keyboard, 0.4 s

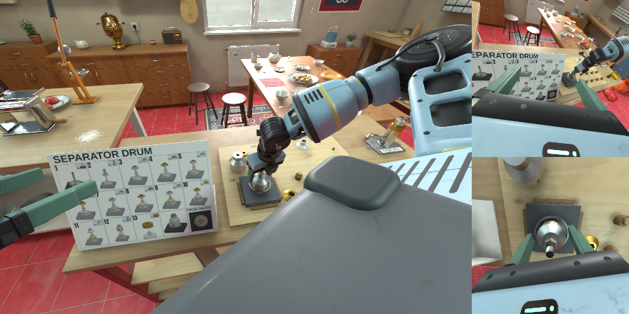R 86 487 413, -8 98 16, 90 0 43, 68. L -261 209 162, 32 38 87, 95 -12 -29, 110. Base. Head -38 44. Camera 585, 0 69 72, 100 0 0

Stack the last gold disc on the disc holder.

R> d3 r11 s1 i1 q2
